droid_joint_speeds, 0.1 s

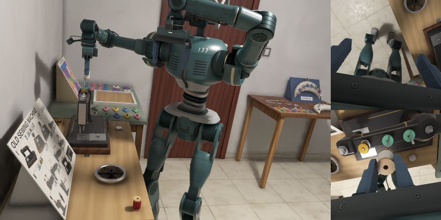R joints 92 96 -76 120 -82 103 -105, 309 -434 345, 1 0 -100, -76 -65 0, 27. L joints 127 20 -97 89 -56 96 -111, 414 44 486, 0 0 -100, 0 -100 0, 110. Torso joints 450. Base. Camera 1323 478 641, -86 -40 -32, -46 88 13

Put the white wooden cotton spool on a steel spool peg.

[0.08, 0.05, -0.12, -0.06, -0.04, -0.02, -0.12, 0.85, 0.00, -0.01, 0.00, -0.01, 0.00, 0.01, 0.00, 0.00, -0.002, 0.000, 0.000, 0.00]
